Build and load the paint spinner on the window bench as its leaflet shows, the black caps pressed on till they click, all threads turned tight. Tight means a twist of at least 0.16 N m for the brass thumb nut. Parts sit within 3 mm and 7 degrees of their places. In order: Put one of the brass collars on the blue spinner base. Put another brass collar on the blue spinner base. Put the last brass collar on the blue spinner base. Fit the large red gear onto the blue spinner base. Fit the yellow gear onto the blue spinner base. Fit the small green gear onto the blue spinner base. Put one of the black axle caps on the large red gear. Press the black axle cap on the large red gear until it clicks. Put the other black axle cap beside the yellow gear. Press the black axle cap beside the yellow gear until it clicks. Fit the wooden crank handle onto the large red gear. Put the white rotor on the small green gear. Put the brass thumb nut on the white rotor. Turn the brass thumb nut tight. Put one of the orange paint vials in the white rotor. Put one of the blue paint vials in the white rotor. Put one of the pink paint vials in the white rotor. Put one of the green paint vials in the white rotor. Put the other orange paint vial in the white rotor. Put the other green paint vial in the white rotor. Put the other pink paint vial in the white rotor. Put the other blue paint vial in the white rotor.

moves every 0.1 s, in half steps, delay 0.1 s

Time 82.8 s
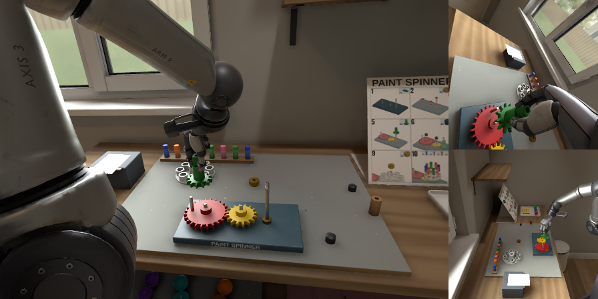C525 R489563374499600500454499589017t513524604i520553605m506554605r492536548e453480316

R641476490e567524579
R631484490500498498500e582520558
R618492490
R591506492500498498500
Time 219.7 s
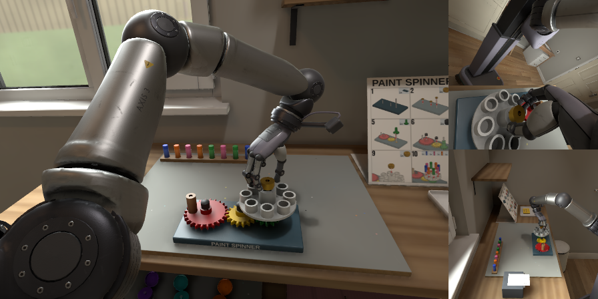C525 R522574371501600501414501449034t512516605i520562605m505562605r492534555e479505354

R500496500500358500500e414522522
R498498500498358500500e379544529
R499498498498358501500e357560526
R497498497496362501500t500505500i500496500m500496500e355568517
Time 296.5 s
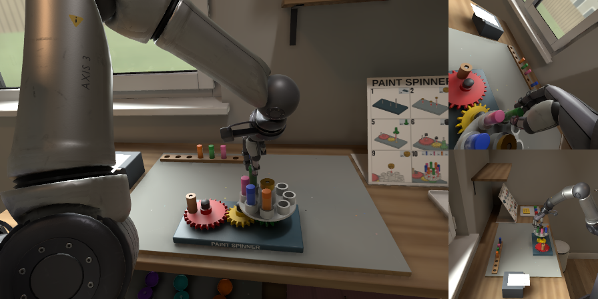C525 R516571380500600500482500598012t513527605i521550606m505551605r492535549e465487336

hold
hold
hold
hold
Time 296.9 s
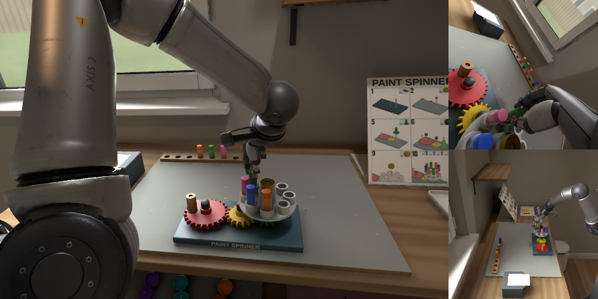C525 R515573380500600500482500598012t513527605i521550606m505551605r492535549e466487336

Rt501504499i499498499m500499499
Rt499500500i500499500m500499500
Rt500498500i500501500m500502500
Rt500497500i500503500m500503500
Rt500496500i500504500m500504500
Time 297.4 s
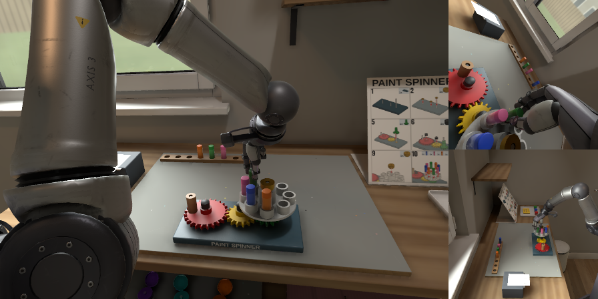C525 R516573380500600500482500598014t512525605i521551606m505551605r492535549e466487336

Rt500494500i500508500m500506500r500500502
Rt500496499i500506499r500499504
Rt500498499i499503499r500499504
Rr500499504
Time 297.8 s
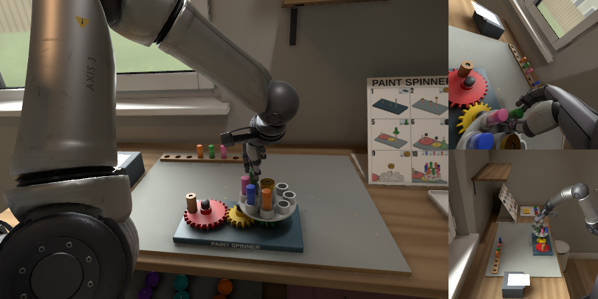C525 R516573380500600500482500598025t512520605i521558606m505557605r492535551e466487336

Rt500501500
hold
hold
R497480503t500499500i500501500m500502500
R493464513
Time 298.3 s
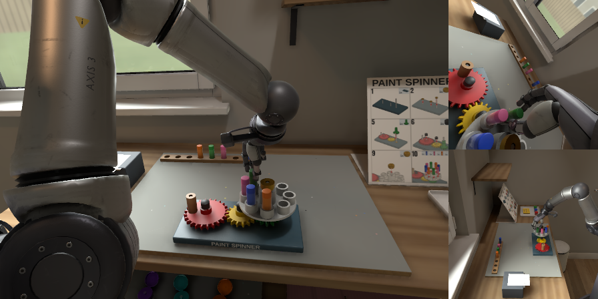C525 R516573380500600500482500598025t513520604i520558605m505558605r492534555e466487336

R480456538m500501500
R464464567
R451476595
R445488614
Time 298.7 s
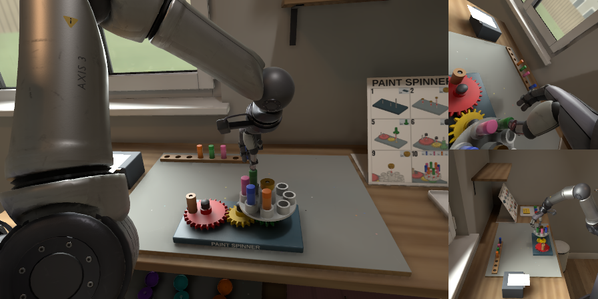C525 R513568385500600500482500598028t512519604i520559605m505560605r492534555e462487336

R440496623
R438500625
R435506626
R435510626
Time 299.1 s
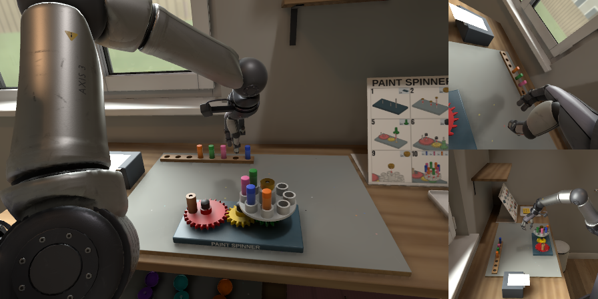C525 R506567401500600499482501598028t512519604i520559605m505560605r492534555e457493343

R437514627
R438516625
R440522625502502500500
R440524623
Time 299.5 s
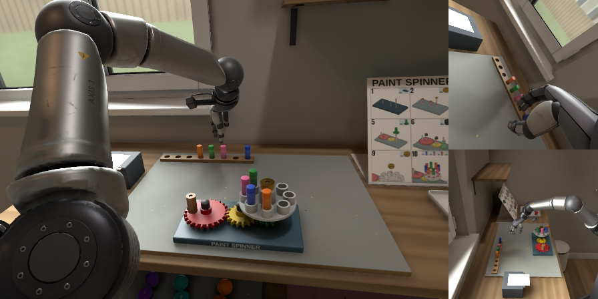C525 R496569424500600499481501598028t512519604i520559605m505560605r492534555e454502351

R441532621
R442538615
R449546603
R458550586502500499500
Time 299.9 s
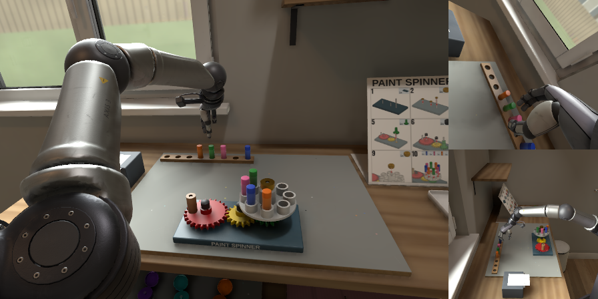C525 R487573444500600499482501598028t512519604i520559605m505560605r492534555e455515360

R470550561
R480546538
R489532518
hold
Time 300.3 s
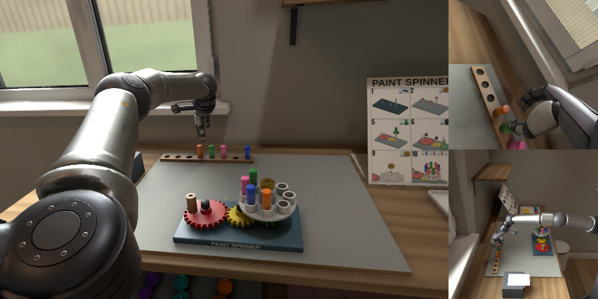C525 R481581456500600500482500598028t512519604i520559605m505560605r492534555e460527365

hold
hold
hold
hold
hold
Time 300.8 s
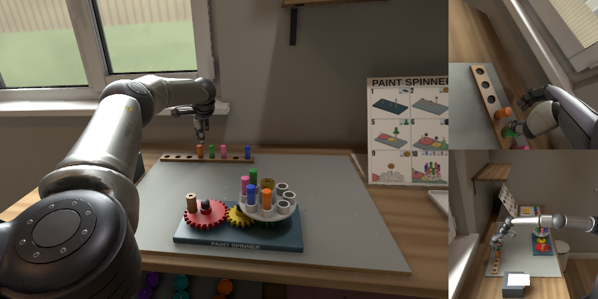C525 R481584457500600500482500598028t512519604i520559605m505560605r492534555e460529366

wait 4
R499496498
hold
hold
R494512499
R487526501
R485536502
R487536503i500501500
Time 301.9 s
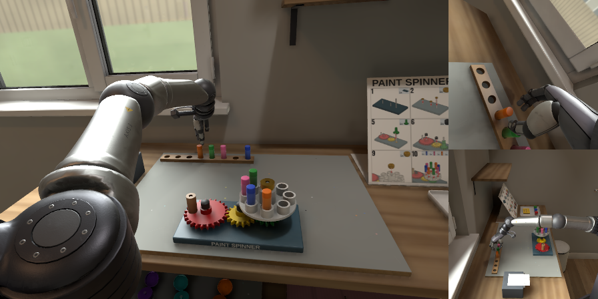C525 R480585457500600500482500598028t512519604i520559605m505560605r492534555e460530366

R491526502t501505499i500499500m500498499
R494518499t500501500m500499500
Rt500504500m500499500
Rt500504500i500498500m500498500r500500498
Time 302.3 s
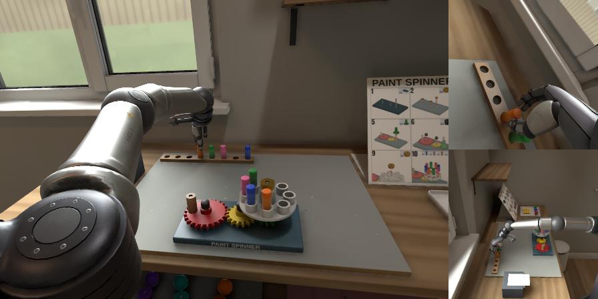C525 R478590458500600500482500598025t513522604i520559605m505558605r492534555e460533366

Rt500499500i500501500m500501500r500500501
Rt500502500i500497500m500497500r500500501
Rt500503500i500496500m500496500
hold
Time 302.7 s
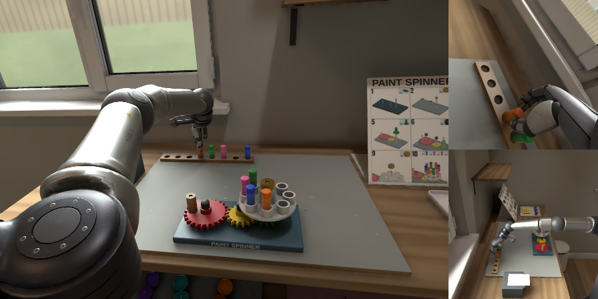C525 R478591458500600500482500598023t513523604i520558605m505558605r492534555e459533366

Rt500503500i500496500m500496500
Rt500503500i500496500m500496500
Rt500503500i500496500m500496500
Rt500499500i500501500m500496500
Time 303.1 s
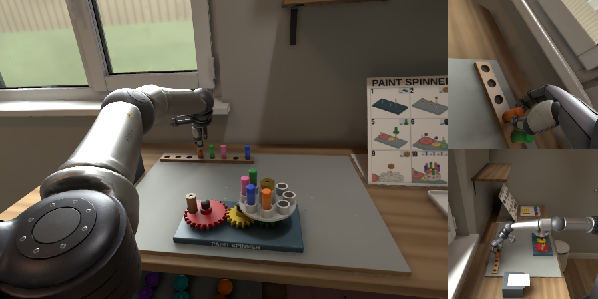C525 R478591458500600500482500598014t513526604i520553605m505553605r492534556e459533366

Rt500503499i500499499m500500499
Rt500506498i499498499m500499499r500500498
Rt500505499m500500499
Rr500500497
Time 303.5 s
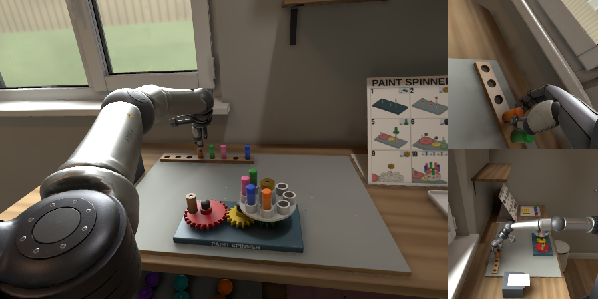C525 R478591458500600500482500598013t513526604i520552605m505552605r492534555e459533366

Ri500498500
Rr500500498
Rr500501498
hold
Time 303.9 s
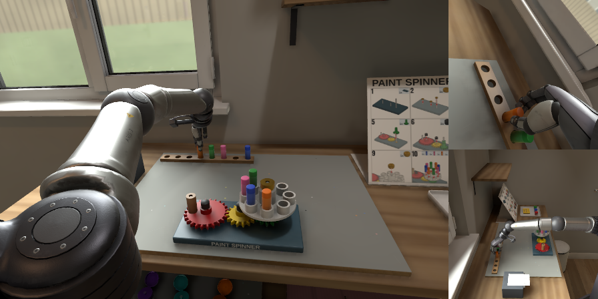C525 R478591458500600500482500598013t513527604i520553605m505552605r492534552e459533366

R500494498
R501474496
R504452493
R513430472500498500500t501504499i500497499m500498500
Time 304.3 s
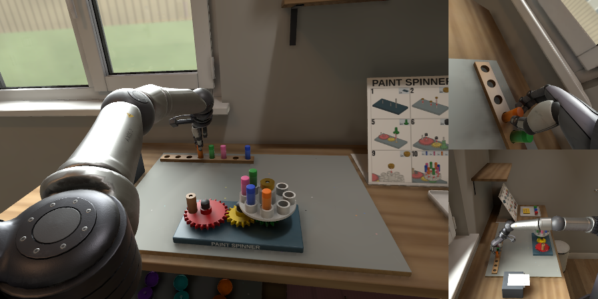C525 R478590458500600500482500598013t513527604i520553605m505552605r492535551e459533366

R527418449e486418474
R545418421500496500500r500500499
R558426399500494500500t500505499m500498499
R566438385500492500500i499497499m500497499
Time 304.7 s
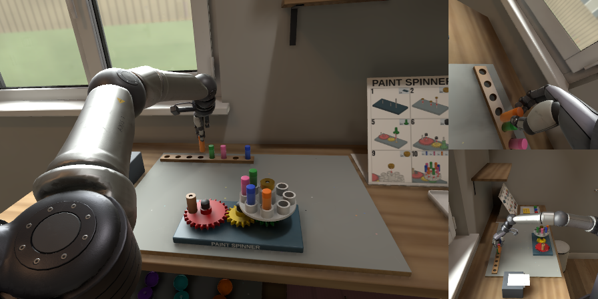C525 R482579452500600501481500598013t513527604i520552605m505552605r492535551e457522363

R570446379500492500500
R571454375500490500500m500498499
R573460374498490500500t501506498
R576466371498488500500
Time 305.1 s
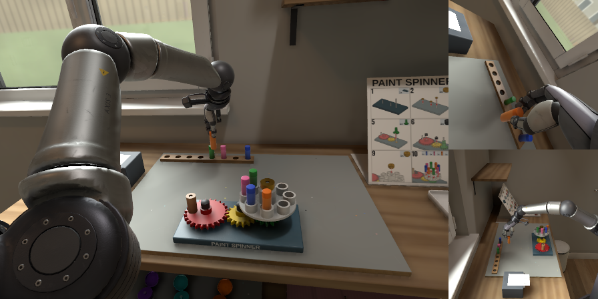C525 R493570434500600501477499597012t513527605i520552605m505551605r492535550e457507355

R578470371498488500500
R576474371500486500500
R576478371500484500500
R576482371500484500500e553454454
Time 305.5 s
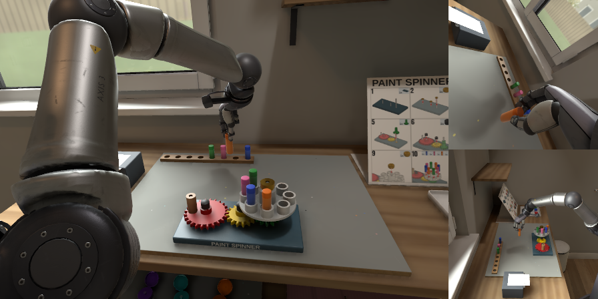C525 R505565414501600501471499596012t513527604i520552605m505551605r492535550e461496347

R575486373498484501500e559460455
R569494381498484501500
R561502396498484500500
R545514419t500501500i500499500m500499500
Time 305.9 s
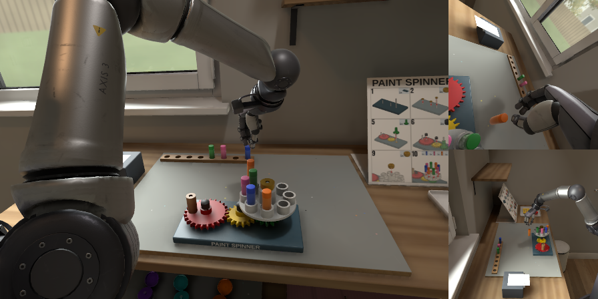C525 R517563394500600501463499593007t513531603i520550604m505550604r492535550e469490340

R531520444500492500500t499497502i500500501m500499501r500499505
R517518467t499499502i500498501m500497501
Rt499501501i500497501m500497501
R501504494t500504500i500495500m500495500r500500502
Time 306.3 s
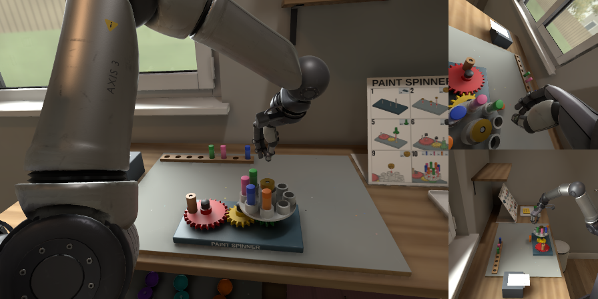C525 R523566383500600501458499591006t513530604i520549605m505549605r492534554e475488337

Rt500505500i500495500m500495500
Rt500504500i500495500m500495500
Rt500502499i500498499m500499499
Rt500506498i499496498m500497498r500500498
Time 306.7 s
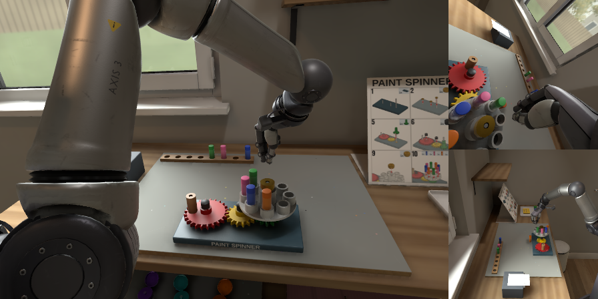C525 R524566382500600501457499590000t513534605i520544606m505543606r492534555e476488337

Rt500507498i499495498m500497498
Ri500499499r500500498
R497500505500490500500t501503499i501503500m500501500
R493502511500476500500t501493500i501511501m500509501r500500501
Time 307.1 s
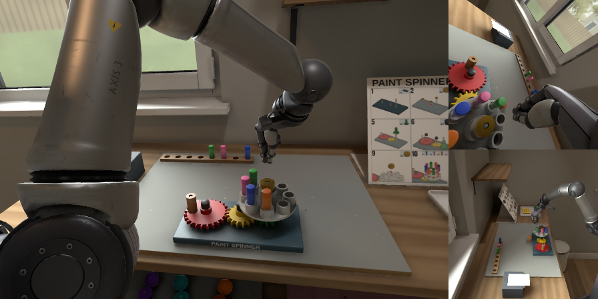C525 R524566382500600501457499590000t512535605i519540605m505542605r492534554e476488337

R491508518500464500500t501486500i501517501m500514501r500500502
R490514522500458500500t500485500i500515500m500515500
R488518524500456500500t500489500i500512500m500510500
R488522524500454500500i500505499
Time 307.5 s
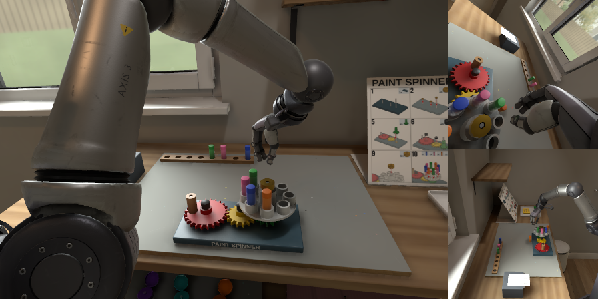C525 R523568385500600501444500583017t513525605i520554606m505554605r492534555e479490339

R488524524500454500500
R488526524500454500500
R488530524500456500500i500501500
R487532526500456500500
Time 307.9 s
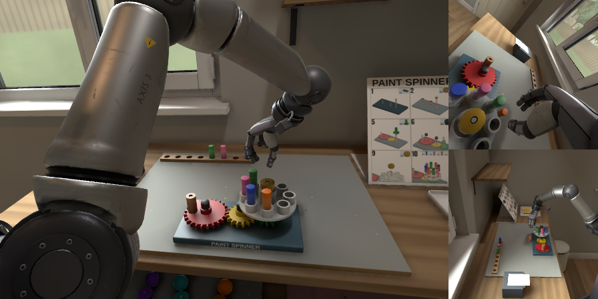C525 R521571389500600500425500566027t513519604i520559605m505559605r492534555e484494342

R487538526500456500500
R487542526500456500500
R490546522500462500500e527542525
R492546516500470500500e524536520
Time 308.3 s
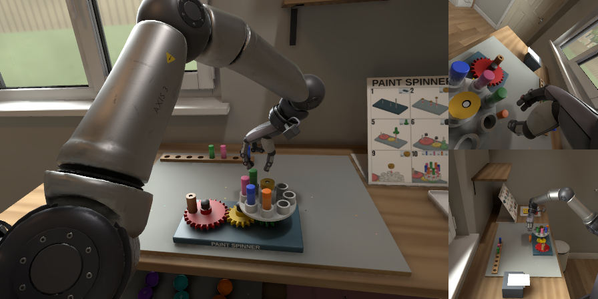C525 R519577393500600500411500546028t513519604i520560605m505559605r492534555e488500347

R494534509
hold
R498506501
hold
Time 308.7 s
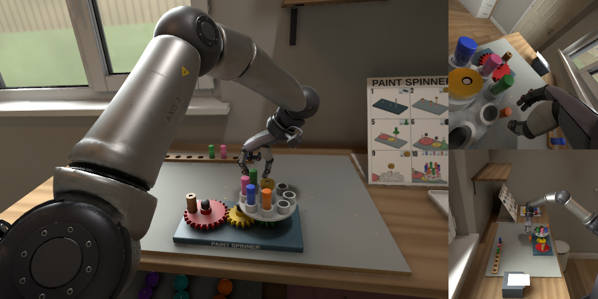C525 R519583395500600500406500534028t513519604i520560605m505559605r492534555e491505350

hold
hold
hold
hold
hold
hold
R498500500
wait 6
R493512494
